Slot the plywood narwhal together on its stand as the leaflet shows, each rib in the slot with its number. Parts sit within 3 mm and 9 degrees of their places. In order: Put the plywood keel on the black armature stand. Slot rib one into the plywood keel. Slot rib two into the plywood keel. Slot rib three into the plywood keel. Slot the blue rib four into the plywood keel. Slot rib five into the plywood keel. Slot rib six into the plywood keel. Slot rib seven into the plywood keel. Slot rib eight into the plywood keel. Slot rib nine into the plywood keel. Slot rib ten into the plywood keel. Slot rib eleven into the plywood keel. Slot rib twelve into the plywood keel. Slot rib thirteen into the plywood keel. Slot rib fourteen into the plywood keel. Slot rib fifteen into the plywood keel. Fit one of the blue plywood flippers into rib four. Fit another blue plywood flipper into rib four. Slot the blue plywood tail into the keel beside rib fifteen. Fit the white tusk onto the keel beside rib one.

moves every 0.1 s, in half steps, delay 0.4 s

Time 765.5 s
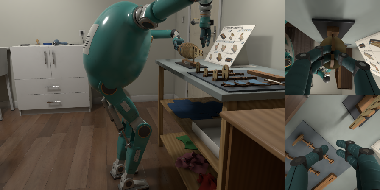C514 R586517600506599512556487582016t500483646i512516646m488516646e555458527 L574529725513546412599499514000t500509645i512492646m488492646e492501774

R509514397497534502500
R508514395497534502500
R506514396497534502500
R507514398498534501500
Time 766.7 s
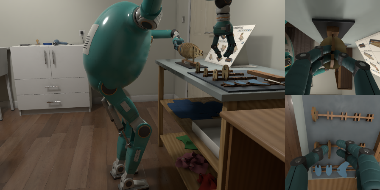C514 R590527531507600503598493519016t500483646i512516646m488516646e517441520 L574529725513546412599499514000t500509645i512492646m488492646e492501774

hold
hold
hold
hold
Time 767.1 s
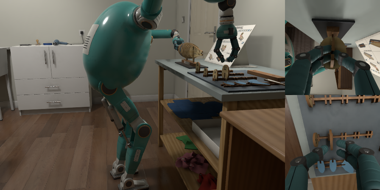C514 R591530525507600502599493514016t500483646i512516646m488516646e518442519 L574529725513546412599499514000t500509645i512492646m488492646e492501774

R498514501
R498526501t500503499i500497500m500497500
R498528501t500504498i500498499m500498499
R500522503t500504500i500497500m500498500
R498514501t500504500i500496500m500496500
R500508500t500503501m500497501
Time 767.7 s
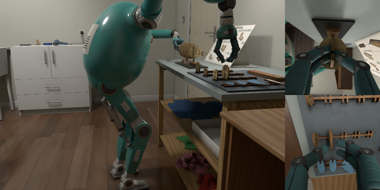C514 R591531525507600502599493514016t500483646i512516646m488516646e519442519 L574529725513546412599499514000t500509645i512492646m488492646e492501774

Rt500504500i500496500m500496500
Rt500504500i500496500m500496500
Rt500505500i500496500m500495500
Rt500501500i500499500m500499500
